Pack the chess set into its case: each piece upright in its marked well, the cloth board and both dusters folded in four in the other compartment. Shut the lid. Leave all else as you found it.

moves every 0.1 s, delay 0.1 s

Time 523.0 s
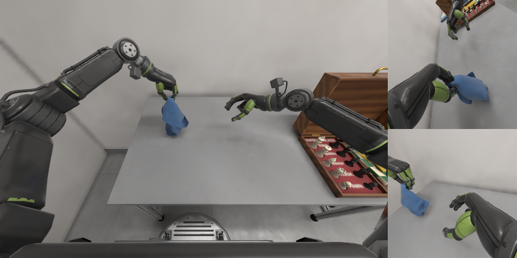C549 R538590354429570488484500599056t515511624i524582625m506583625r490540566l479539559e621566275 L472584369500600500404500472000t517456622i524444625m505446624r490457556l478458551e404551306 E500549

hold
hold
hold
hold
hold
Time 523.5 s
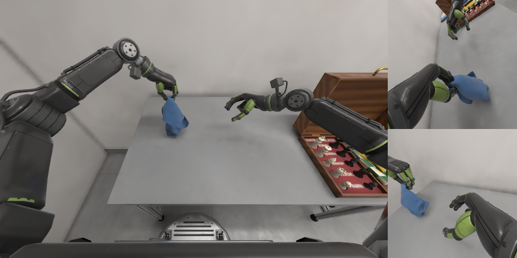C549 R538590354429570488484500599056t515511624i524582625m506583625r490540566l479539559e621566275 L472584369500600500404500472000t517456622i524444625m505446624r490457556l478458551e404551306 E500549

hold
hold
hold
hold
hold
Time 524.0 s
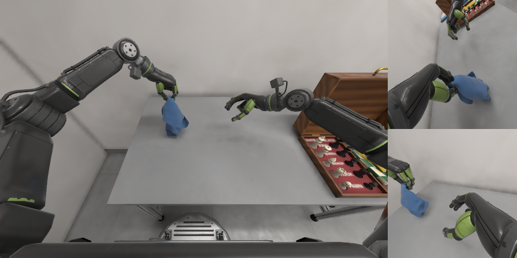C549 R538590354429570488484500599056t515511624i524582625m506583625r490540566l479539559e621566275 L472584369500600500404500472000t517456622i524444625m505446624r490457556l478458551e404551306 E500549

hold
hold
hold
L500495498500499500500
L500490496
L500485495500498499500
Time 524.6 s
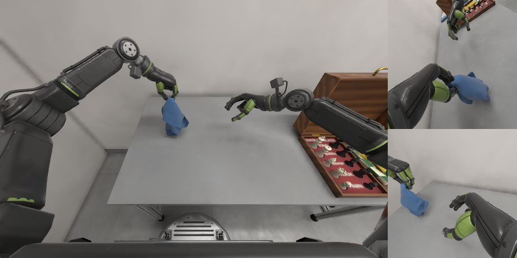C549 R538590354429570488484500599056t515511624i524582625m506583625r490540566l479539559e621566275 L472582369500600500404500471000t517456622i524444625m505446624r490457556l478458551e404551306 E500549

L500482494500498499500
L501480493501497499500
L501479493501497499500
L501480493500498499500
L500480494500498499500t501482492
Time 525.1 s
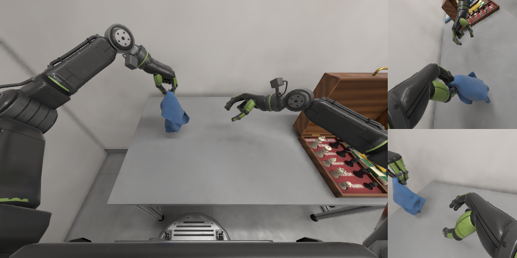C549 R538590354429570488484500599056t515511624i524582625m506583625r490540566l479539559e621566275 L473573366502600501406502467000t517456622i524444625m505446624r490457556l478458551e402547305 E500549

L500480494500497499500e498488498
L501480493500497500500
L501479493500497500500
L501480493500497499500
L501480494501498499500
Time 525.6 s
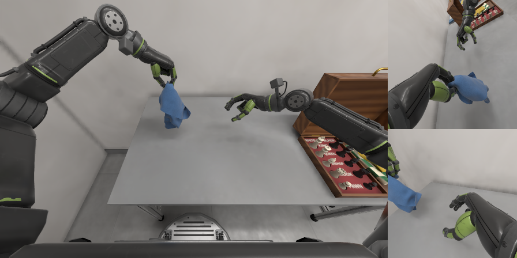C549 R538591354429570488484500599056t515511624i524582625m506583625r490540566l479539559e621566275 L473563363503600501408503462000t517456622i524444625m505446624r490457556l478458551e401541304 E500549

L501480494501498499500
L502480494500497499500
L502480494500497499500
L502479494501497499500
L502479494501497499500
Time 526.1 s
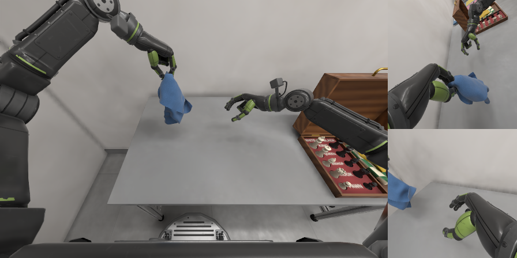C549 R538591354429570488484500599056t515511624i524582625m506583625r490540566l479539559e621566275 L475552360504600502410505457000t517456622i524444625m505446624r490457556l478458551e401537303 E500549

L501480494500497499500
L501481494500498499500
L501484495500498500500e502489498
L501488496
L500493498500499500500
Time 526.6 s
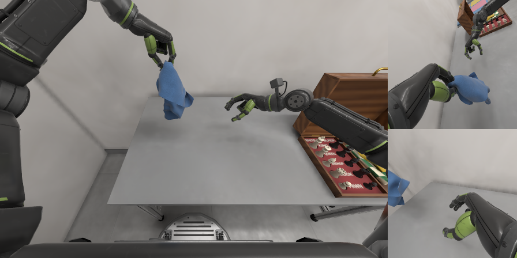C549 R538591354429570488484500599056t515511624i524582625m506583625r490540566l479539559e621566275 L476543358505600503412505454000t517456622i524444625m505446624r490457556l478458551e402531303 E500549

L500497499
hold
hold
hold
hold
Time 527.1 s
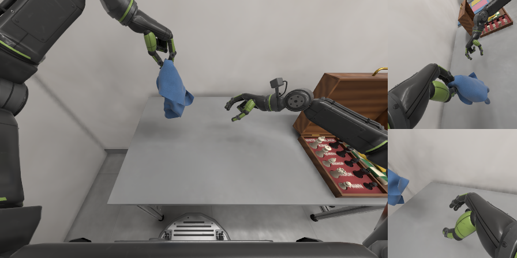C549 R538591354429570488484500599056t515511624i524582625m506583625r490540566l479539559e621566275 L476543358505600503412506453000t517456622i524444625m505446624r490457556l478458551e403531303 E500549

hold
hold
hold
R497496498499503501500
R494492496498507502500t500501500i500499500m500499500
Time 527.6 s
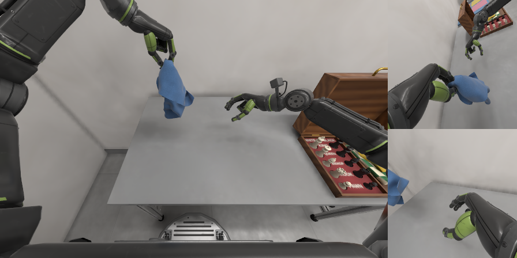C549 R537590354429569489485501599056t515511624i524582625m506583625r490540566l479539559e621566275 L476543358505600503412506453000t517456622i524444625m505446624r490457556l478458551e402531302 E500549

R490487495498511503500t500506500i499497500m500497500r500500499l500500499
R487483493497514504500t500503500i500498500r500500501l500500501
R485482493496515504500t500506500i500497500m500497500r500500499l501500500
R485483493496515504500t501500500i500499500m500499500r500500501
R485483493496515505500t500504500i500497500m500497500r500500499l500500499
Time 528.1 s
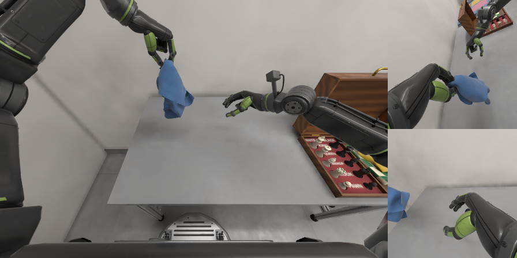C549 R531582352424564503510506599047t515516624i524579625m506579625r490540566l479539559e622563275 L476543358505600503412506453000t517456622i524444625m505446624r490457556l478458551e403531303 E500549

R485483493496516505500t500499500i500499500m500499500r500500501l499500500
R485482493496516505500t500505500i500497500m500497500r500500499
R485482493497515505500t500499500i500499500m500499500r500500501l500500501
R485483493496515504500t500504500i500497500m500497500r500500499l501500499
R485483493496516504500t499500500i500499500m500499500r500500501l501500500
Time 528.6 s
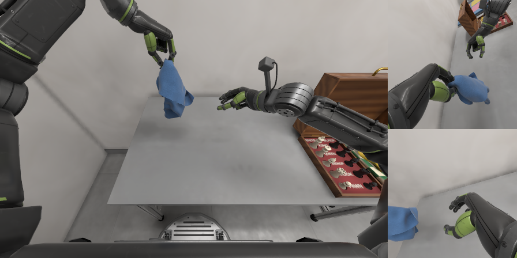C549 R523573349422559522537515592042t515518624i524576625m506576625r490540566l478539559e617563282 L476543358505600503412506453000t517456622i524444625m505446624r490457556l478458551e403531303 E500549

R485482493496516505500t500505499i500497499m500497499r500500499l500500499e483494524
R484482493496515505500t500499500i500499500m500499500r500500501l500500501
R485483493496515504500t500504500i500498500m500498500r500500499l500500499
R484483493496515504500t500500501r500500501l500500501
R484486495497513504500t500504500i500498500m500498500r500501500l501500500
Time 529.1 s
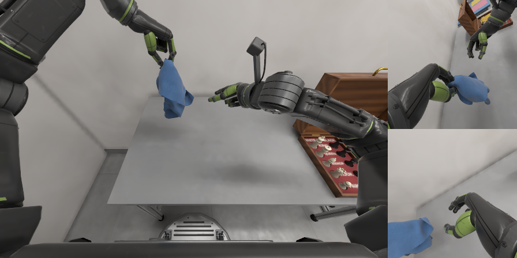C549 R516564347426554540560525576036t515522624i524573625m506573625r490540565l479539559e605560296 L476543358505600503412506453000t517456622i524444625m505446624r490457556l478458551e403531303 E500549

R483490497498510503500t500499500i500501500m500500501r500500501l500500501
R482499501499506501500t500499500i500499500m500499500
R481505504t500501500i500500501
R484506504t500506499i500498500m500497499r500500499l500500499
R489504502t500501500i500499500m500499500r500500499l501500500
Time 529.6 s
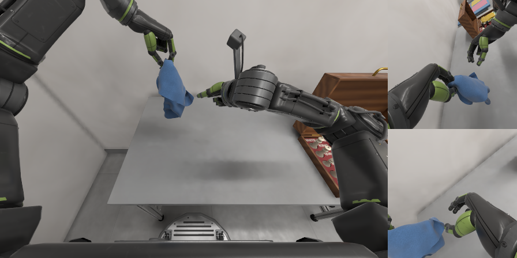C549 R507564348429553546566528569032t515524624i524572626m506571625r490540566l478539560e593559305 L476543358505600503412506453000t517456622i524444625m505446624r490457556l478458551e403531302 E500549

R495502500t500498500
hold
R500499499i500499500
hold
hold
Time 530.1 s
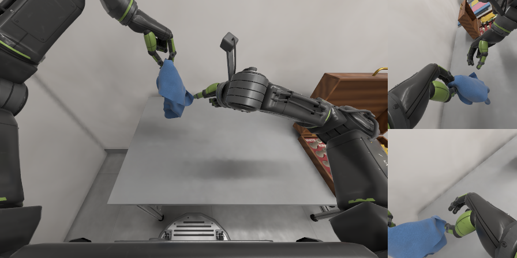C549 R505565349429553546566528570033t515522624i524571625m506571625r490540566l479539560e592560306 L476543358505600503412506453000t517456622i524444625m505446624r490457556l478458551e403531302 E500549

hold
R501499499
hold
R501499499
hold
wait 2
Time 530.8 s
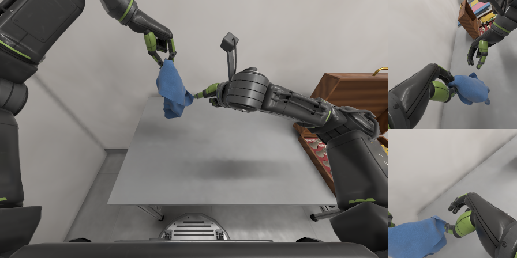C549 R506565349429553546566528570033t515522624i524571625m506571625r490540566l479539560e592560306 L476543358505600503412506453000t517456622i524444625m505446624r490457556l478458551e403531302 E500549

R498501501
R496503503i500499500
R493505505t500501500m500499500
R491507506
R491508507t500505499i500497499m500497499l500500499e494502503
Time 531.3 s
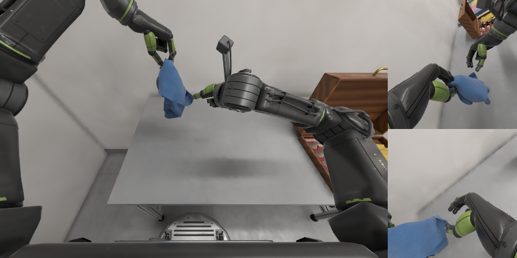C549 R503567351429553546566528570032t515523624i524570625m506570625r490540566l479539560e590561307 L476543358505600503412506453000t517456622i524444625m505446624r490457556l478458551e403531302 E500549

R490507507t500503500i500498500m500497500l499500500
R489506506t500506499i500497499m500497499l500500499
R489507505t500501501i500499501m500499501r500500501l500500501
R490505503t500505499i500497499m500498499r500501500l501500500
R493503502t500498500i500501500m500501500r500500501
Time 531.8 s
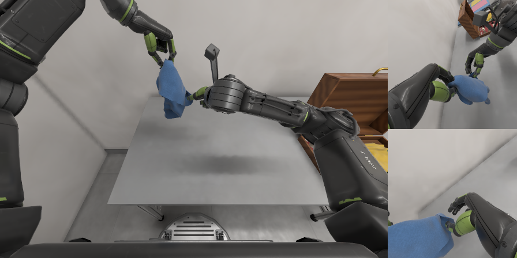C549 R497571355429554546566528570023t515528624i524566625m506567625r490540566l479539560e585563309 L476543358505600503412506453000t517456622i524444625m505446624r490457556l478458551e403531302 E500549

R497501501t500498500i500501500m500500501
Ri500501501m500500501
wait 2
Rt500503501i500497500m500498500
Rt500505499i500496499m500497499r500500499
Rt500502500i500498500m500498500
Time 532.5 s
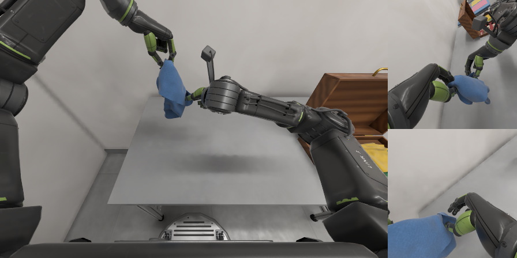C549 R496572355429553546566528570020t515529624i524564625m506565625r490540566l479539559e584563309 L476543358505600503412506453000t517456622i524444625m505446624r490457556l478458551e403531302 E500549

hold
Rt500501500i500498500m500498500
Rt500505499i500497499m500497499
Rt500502500i500498500m500498500
Rt501506499i499496499m500497499l500500499
Rt500497500i500501500m500501500l499500500
Rt500505499i500498499m500497499r500501499l500500499
Rt500500501i500499501m500498501r500500501l500500501
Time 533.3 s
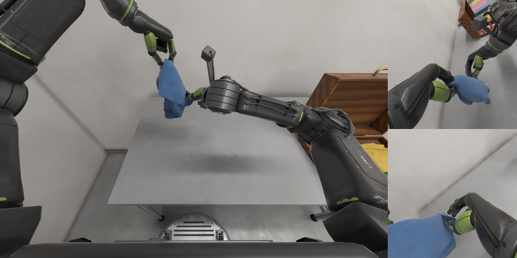C549 R496572355429553546566528570012t515534623i523561625m506561624r490540565l479539559e584563309 L476543358505600503412506453000t517456622i524444625m505446624r490457556l478458551e403531302 E500549

Rt500503500i500499500m500499500r499500500l501500500
Rt500499501i500500501m500500501r500500501l500500501
Rt500506498i500497499m500497499r500500499l500500499
Rt500501500i500497500m500497500r500500501l500500501
Rt500504499i500498499m500498499r500500499l501500500
Rt500499502i500500501m500500501r500500501l500500501
Rt500505499i499498499m500497499r500500499l500500499
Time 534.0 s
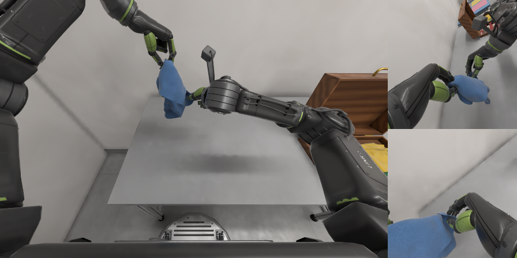C549 R496572355429553546566528570003t515539623i523557625m506557624r490540566l479539559e584563309 L476543358505600503412506453000t517456622i524444625m505446624r490457556l478458551e403531302 E500549

Rt500497501i500501501m500501501r500500501l500500501
Rt500498501i501500501m500501501l501500500
Rt500502501i501497501m500496501
Ri500494500
Rt500506500i500493500m500494500
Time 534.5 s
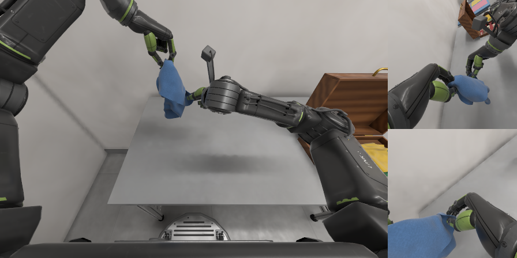C549 R496572355429553546566528570000t515539625i524555626m506554626r490540567l479539560e584563309 L476543358505600503412506453000t517456622i524444625m505446624r490457556l478458551e403531302 E500549

Rt500507499i500493498m500494499
Rt500508499i499493498m500493499
Rt500510497i498494498m500495497r500500499
Rt502521493i497492497m499490495r500500497l500500498
Rt504531487i495487494m498486492l500500497
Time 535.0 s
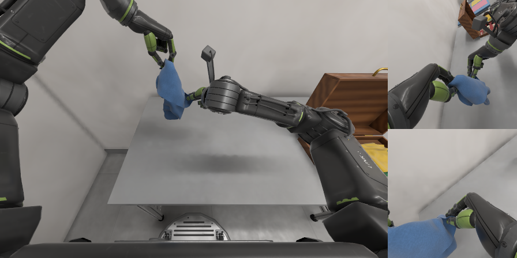C549 R496572355429553546566528570000t514539626i524549625m507551626r490540565l479539559e584563309 L476543358505600503412506453000t517456622i524444625m505446624r490457556l478458551e403531302 E500549

Rt504532486i495486494m498485492r500500497
Rr500500497l501500497
Rr500500497
R504497498500498499500r500500497l500500498 L500500498
R508494497500495498500r500500497l500500498 L499502497
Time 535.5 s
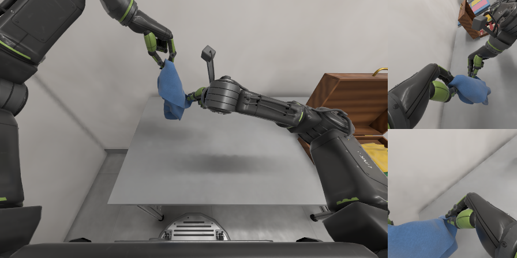C549 R497572355429554545566528570000t513540626i524546624m504550626r491540561l479539555e585563309 L476543358505600503412506453000t517456622i524444625m505446624r490457556l478458551e403531302 E500549

R513491496501493497500i495490495l500500498 L498504496
R517490495501491496500r500501498l500501498 L497506495
R518489495501489495500 L497506495
R518489496501489495500i495492496r499501498l500501499 L497506495
R518488496501489495500r499501499l500501499e524490486 L497506495500499499500
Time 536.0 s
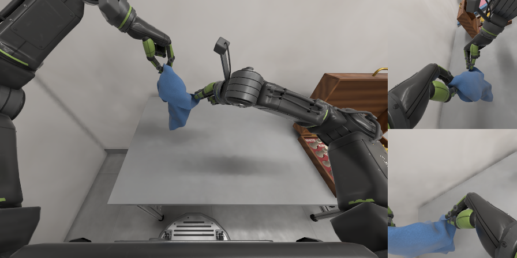C549 R505567353427559534555522581000t512540626i524544624m504550626r490541557l479540552e596560303 L474547356505600503412506453000t517456622i524444625m505446624r490457556l478458551e400534301 E500549

R518488496502489495500e523488485 L497507496499498499500
R517487498502488494500r500502499l500501499e520490486 L497508496498496499500
R517486499503487493500 L498508496497494499500
R517486499503487493500 L498508496497493498500
R516486499503488494500 L499507496497493498500
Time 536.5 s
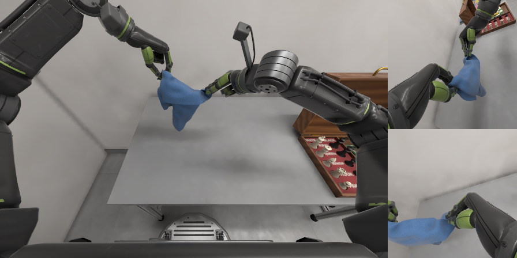C549 R514561352428566520537513592000t512540625i524545624m504550626r490543556l478542551e607554296 L473551355507600499416506446000t517456622i524444625m505446624r490457556l478458551e396536299 E500549

R516486499503488494500 L498508496497493498500
R516487499503488494500 L498508496497494499500
R513488499503490495500 L498507497498495499500
R509491499502492496500 L499504498499496499500
R505495499
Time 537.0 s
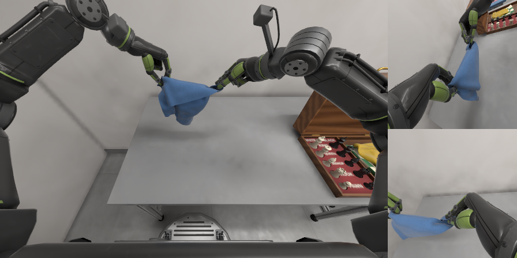C549 R521555351432573509519505598000t512540625i524545624m504550626r490543556l478542551e612552291 L472555353510599496422505437000t517456622i524444625m505446624r490457556l478458551e393538298 E500549

Rm501487492
hold
hold
L500499498
hold
